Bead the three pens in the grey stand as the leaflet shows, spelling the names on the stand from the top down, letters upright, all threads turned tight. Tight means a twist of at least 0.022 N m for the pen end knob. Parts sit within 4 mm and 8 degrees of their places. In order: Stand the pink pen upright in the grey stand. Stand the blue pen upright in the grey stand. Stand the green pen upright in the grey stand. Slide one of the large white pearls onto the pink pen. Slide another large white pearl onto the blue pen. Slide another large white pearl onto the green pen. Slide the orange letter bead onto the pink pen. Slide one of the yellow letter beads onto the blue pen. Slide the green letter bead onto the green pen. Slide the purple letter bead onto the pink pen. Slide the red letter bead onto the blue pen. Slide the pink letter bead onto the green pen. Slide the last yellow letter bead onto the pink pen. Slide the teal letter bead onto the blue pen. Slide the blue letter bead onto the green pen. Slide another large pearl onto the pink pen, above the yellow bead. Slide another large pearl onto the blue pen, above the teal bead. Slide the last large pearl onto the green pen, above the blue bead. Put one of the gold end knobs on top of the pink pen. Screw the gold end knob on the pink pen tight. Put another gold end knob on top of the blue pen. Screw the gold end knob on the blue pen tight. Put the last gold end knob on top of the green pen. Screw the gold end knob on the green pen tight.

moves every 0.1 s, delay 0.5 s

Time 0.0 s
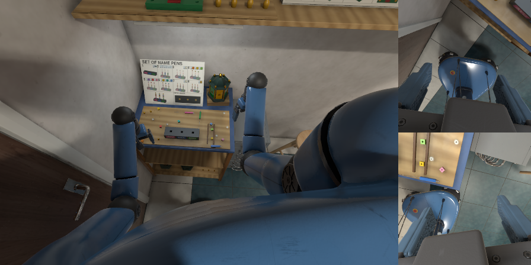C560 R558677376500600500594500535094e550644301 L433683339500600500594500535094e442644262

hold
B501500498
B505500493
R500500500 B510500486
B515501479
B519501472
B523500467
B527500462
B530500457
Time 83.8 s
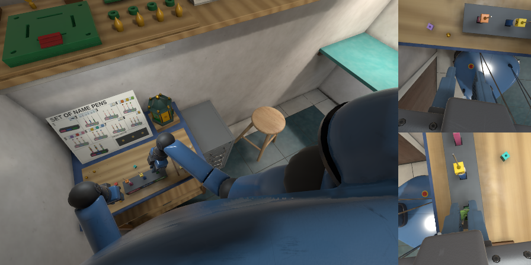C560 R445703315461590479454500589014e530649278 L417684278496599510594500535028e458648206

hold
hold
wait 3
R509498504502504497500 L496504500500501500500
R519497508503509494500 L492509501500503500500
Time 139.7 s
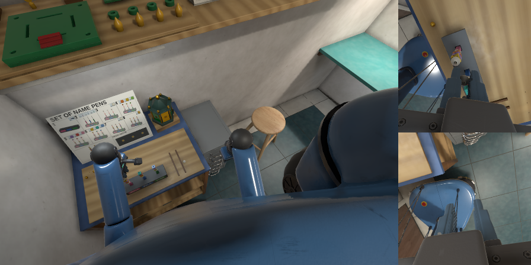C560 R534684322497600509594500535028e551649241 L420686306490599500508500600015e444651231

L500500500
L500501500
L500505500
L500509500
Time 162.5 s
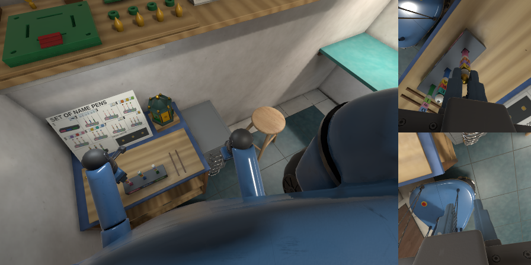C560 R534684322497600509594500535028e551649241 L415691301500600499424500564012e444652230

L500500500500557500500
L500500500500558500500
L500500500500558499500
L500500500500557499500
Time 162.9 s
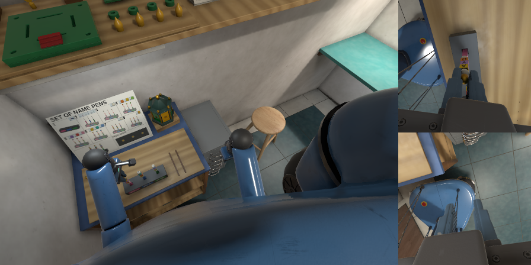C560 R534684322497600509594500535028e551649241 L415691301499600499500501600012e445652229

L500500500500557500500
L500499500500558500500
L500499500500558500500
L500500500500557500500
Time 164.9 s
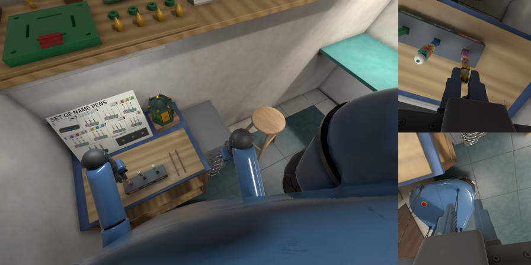C560 R534684322497600509594500535028e551649241 L415691301501600499418500442022e444652230

L500500500500483500500
L500500500500464500500
L500500499500453500500
L500500499500447500500
L500500500500443500500
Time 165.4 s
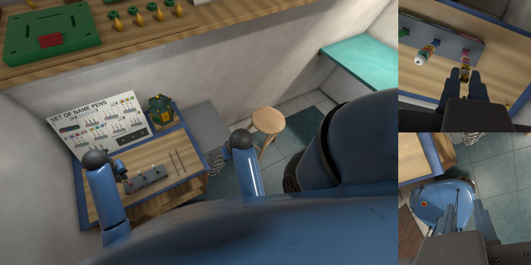C560 R534684322497600509594500535028e551649241 L415691301500600500418500443017e445652229

L500500501500442500500
L500500500500443500500
L500499500500443499500
L500499500500442499500
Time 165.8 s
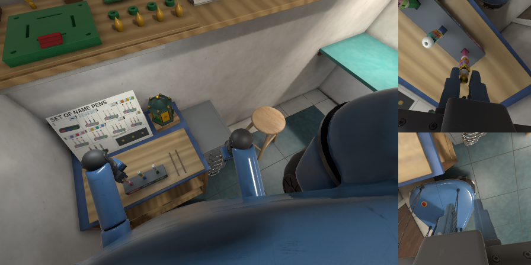C560 R534684322497600509594500535028e551649241 L415691301500600500460500408017e445652229

L500500500500442500500
L500500500500443500500
L500500500500443500500
L500500500500442500500
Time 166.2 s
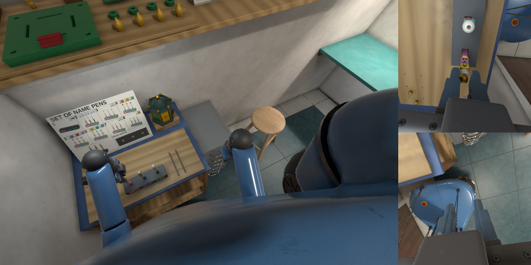C560 R534684322497600509594500535028e551649241 L415691301500600500545500410017e445652229

L500500500500443500500
L500499500500443500500
L500499500500442500500
L500500500500442500500
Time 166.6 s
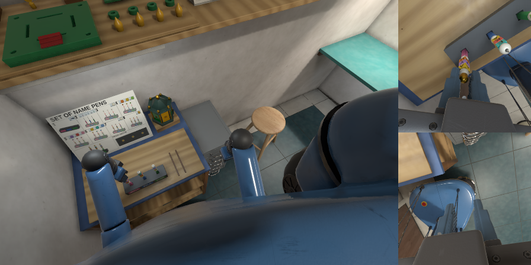C560 R534684322497600509594500535028e551649241 L415691301500600501597500477017e445652229

L500500500500442499500
L500500500500443499500
L500500499500443500500
L500500499500442500500
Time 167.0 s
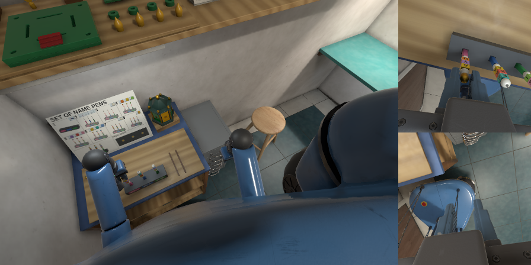C560 R534684322497600509594500535028e551649241 L415691301499600500580500560017e445652229

L500499500500442500500
L500499500500443500500
L501500500500443500500
L501500500500442500500
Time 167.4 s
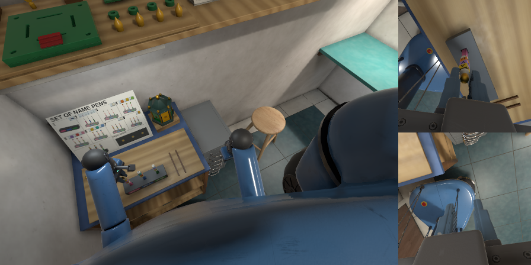C560 R534684322497600509594500535028e551649241 L415691301500600500506500600017e444652229

L500500500500444500500
L500500500500450500500
L500500500500459500492
L500500500500476500500
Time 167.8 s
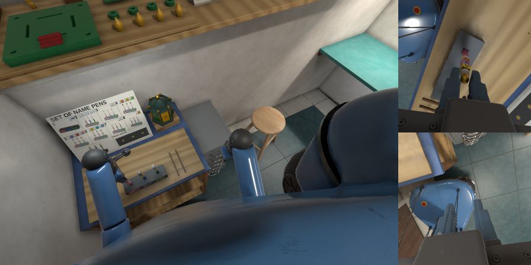C560 R534684322497600509594500535028e551649241 L415691301500600499427500568017e444652230

hold
hold
L500499500500503500500
L500499500500517500500
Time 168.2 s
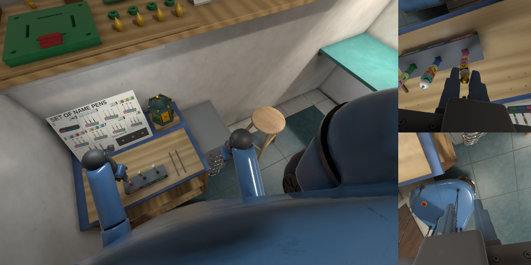C560 R534684322497600509594500535028e551649241 L415691301500600500400500495017e444652230

L500500500500533500497
L500500500500546500500
L500500500500554500500
L500499500500557500500
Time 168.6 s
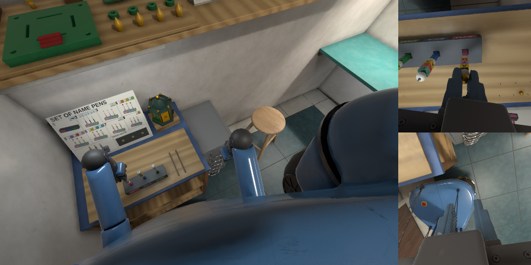C560 R534684322497600509594500535028e551649241 L415691301501600500402500482012e444652230

L500499500500558500500
L500500500500558500500
L500500500501557500500
L500500499501557500500
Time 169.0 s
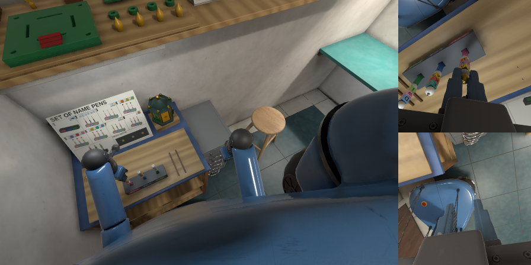C560 R534684322497600509594500535028e551649241 L415691301500600499407501536012e444652230

L500500500500557500500
L500499500500558500500
L500499500500558500500
L500500500500557500500
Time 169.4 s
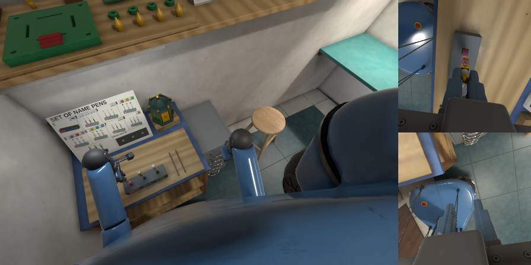C560 R534684322497600509594500535028e551649241 L415691301500600499469500595012e444652230

L500500500500557500500
L500500500500557500500
L500500500500558500500
L500499500500558500500
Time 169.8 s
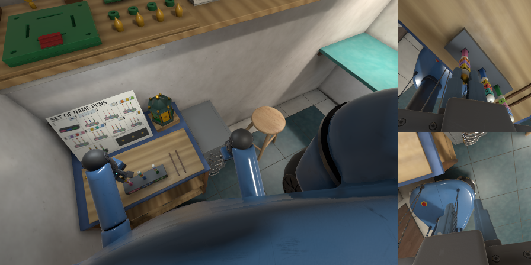C560 R534684322497600509594500535028e551649241 L415691301500600500553500585012e445652229

L501499500500557500500
L501500500500557500500
L500500500500558500500
L500500500500558500500
